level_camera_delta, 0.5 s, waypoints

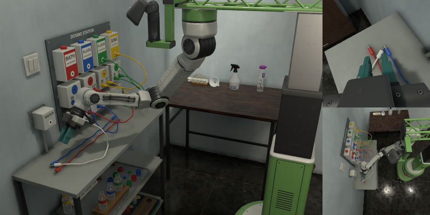R -454 717 1281, -45 75 -49, -73 1 68, 23. Base. Camera 842, -1 40 91, 100 2 0

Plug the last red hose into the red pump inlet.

R486564457500460500500
